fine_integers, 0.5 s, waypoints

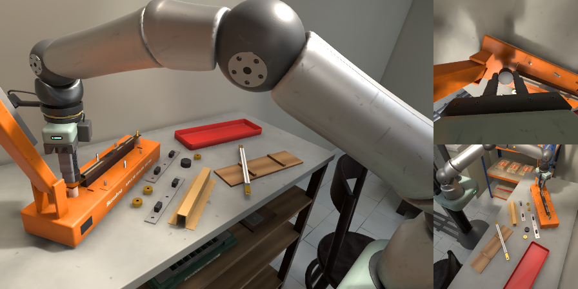R 633 332 121, 0 0 -100, 86 -52 0, 32. Base. Camera 107 484 465, 59 -67 -45, -70 -71 13
63323,33203,12088,27356,15428,-18,3240,0,0,0

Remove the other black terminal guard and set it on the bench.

63038,33026,13398,27591,15008,-23,0,-13,0,1
